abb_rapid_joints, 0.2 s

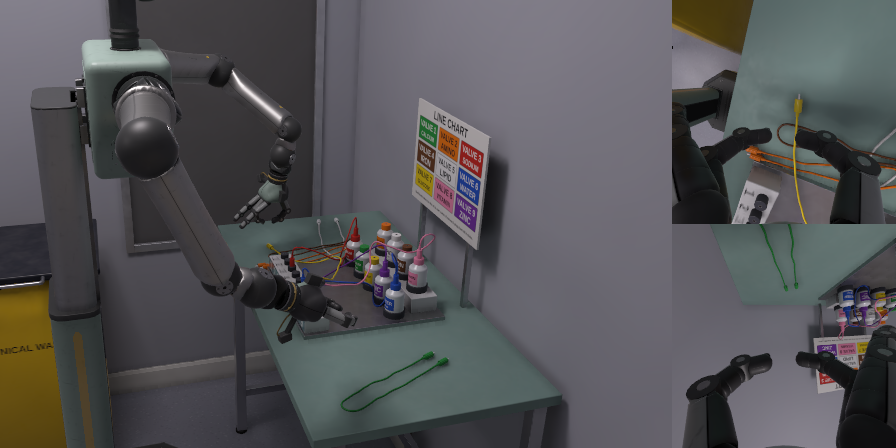R joints 40 102 -106 112 36 5 -16, 422 -505 228, 86 20 -47, -23 97 -1, 24, tips 0 -22 129, 23 99 132, 0 20 131, -23 102 129. L joints 81 42 -114 90 -71 -5 -27, 459 308 96, -17 12 -98, 96 25 -13, 23, tips 0 21 129, 23 -102 129, 0 -20 130, -23 -102 129. Torso joints 929. Base. Camera -59 -1771 993, 31 87 -39, 95 -32 3
T_ROB_R: MoveAbsJ [39.8,102.2,-106.0,112.4,35.6,5.1,-16.0], vmax, fine, tool0;
T_ROB_R: g_MoveTo 23.9;
T_ROB_R: Set_thumb [0.0,-21.6,128.7];
T_ROB_R: Set_index [23.0,99.2,132.2];
T_ROB_R: Set_middle [0.0,20.0,130.9];
T_ROB_R: Set_ring [-23.0,102.4,129.3];
T_ROB_L: MoveAbsJ [80.6,41.7,-114.3,90.3,-71.1,-4.7,-26.5], vmax, fine, tool0;
T_ROB_L: g_MoveTo 23.4;
T_ROB_L: Set_thumb [0.0,20.9,128.7];
T_ROB_L: Set_index [23.0,-102.5,129.0];
T_ROB_L: Set_middle [0.0,-20.2,130.2];
T_ROB_L: Set_ring [-23.0,-102.3,128.8];
Set_torso [929.1];
Set_base [0.0,0.0,0.0];

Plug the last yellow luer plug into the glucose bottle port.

T_ROB_R: MoveAbsJ [39.8,102.3,-106.1,112.4,35.6,5.1,-16.0], vmax, fine, tool0;
T_ROB_R: g_MoveTo 23.8;
T_ROB_R: Set_thumb [0.0,-21.4,128.7];
T_ROB_R: Set_index [23.0,103.3,128.2];
T_ROB_R: Set_middle [0.0,20.1,130.8];
T_ROB_R: Set_ring [-23.0,101.5,129.6];
T_ROB_L: MoveAbsJ [78.2,39.9,-116.2,84.8,-69.8,-5.8,-30.4], vmax, fine, tool0;
T_ROB_L: g_MoveTo 23.1;
T_ROB_L: Set_thumb [0.0,20.9,129.4];
T_ROB_L: Set_middle [0.0,-19.9,130.1];
